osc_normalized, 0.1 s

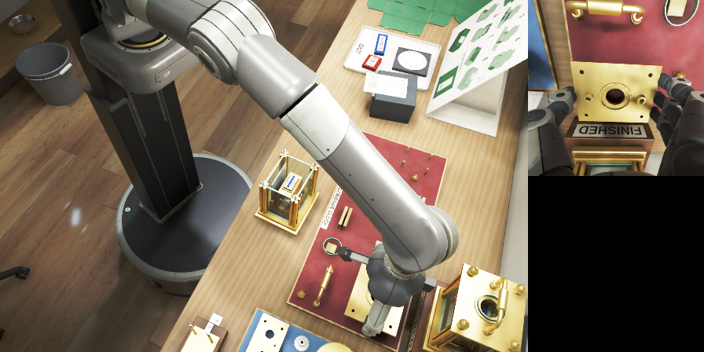R 789 -59 56, 0 2 -100, -29 96 2, 117, tips 0 -72 176, 30 68 178, 0 68 178, -30 68 178. Base. Camera 799 -410 885, -38 41 -83, 75 66 -1

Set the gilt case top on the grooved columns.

[0.000, -0.002, 0.016, 0.000, 0.000, 0.000, -0.34, 0.000, 0.000, 0.000, 0.000, 0.000, 0.000, 0.000, 0.000, 0.000, 0.000, 0.000, 0.000, 0.000, 0.000, 0.000]
